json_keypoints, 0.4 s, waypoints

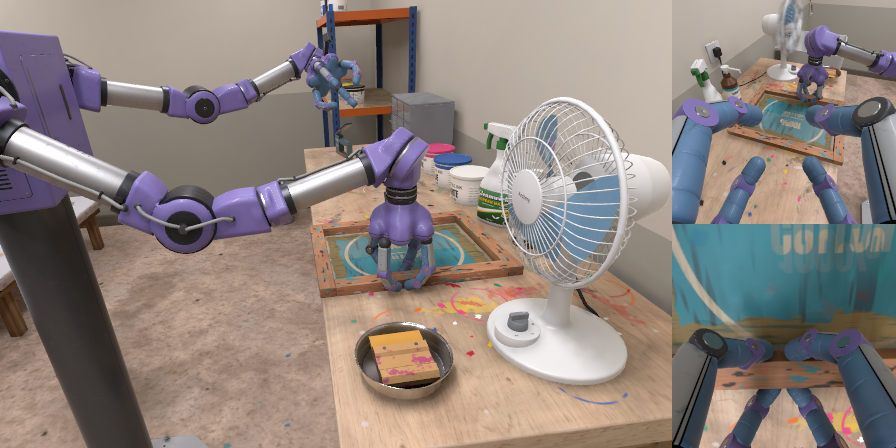R 737 -314 17, 1 3 -100, 55 -83 -2, 36, tips 0 -29 176, 23 -8 174, -9 26 175, -27 9 175. L 793 199 345, 13 -93 -34, -66 -33 67, 70, tips 0 45 179, 45 0 179, 0 -45 179, -45 0 179. Camera 409 -1011 485, 24 88 -40, 96 -29 -6
{"right": {"points": [735.6, -317.8, 137.2, 721.1, -290.4, 17.9, 752.1, -337.3, 16.6], "thumb": [0.0, -29.4, 176.4], "index": [22.8, -8.1, 173.6], "middle": [-8.6, 26.4, 175.1], "ring": [-26.9, 9.0, 175.3]}, "left": {"points": [778.2, 311.1, 385.4, 763.7, 184.3, 374.6, 823.3, 214.3, 314.6], "thumb": [0.0, 44.7, 178.9], "index": [44.6, 0.0, 178.8], "middle": [0.0, -44.6, 178.7], "ring": [-44.6, 0.0, 178.8]}}

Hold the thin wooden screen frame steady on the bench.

{"right": {"points": [736.3, -316.4, 144.6, 725.2, -296.6, 25.0, 748.7, -330.2, 24.3], "thumb": [-1.0, -2.4, 159.4], "index": [-6.1, 16.0, 153.6], "middle": [11.5, -7.6, 152.1], "ring": [8.1, -20.1, 150.3]}, "left": {"points": [778.0, 311.2, 385.6, 763.3, 184.3, 374.8, 823.2, 214.4, 314.6], "index": [44.9, 0.0, 179.2], "middle": [0.0, -44.9, 179.2], "ring": [-44.9, 0.0, 179.2]}}
